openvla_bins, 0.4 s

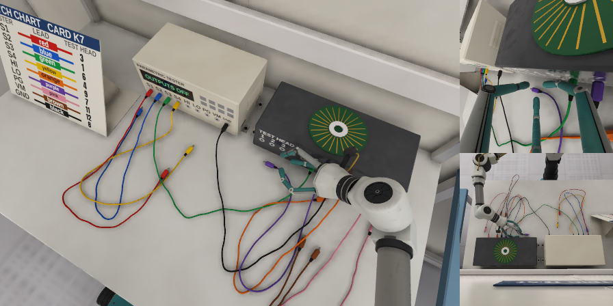R 162 28 733, -43 -23 87, 40 82 42, 35, tips 0 -24 199, 21 11 199, -20 12 199. Base. Camera 724, 0 -45 -89

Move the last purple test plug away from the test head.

116 126 135 123 130 125 37 128 132 128 124 126 128 131 126 127 128 128 128
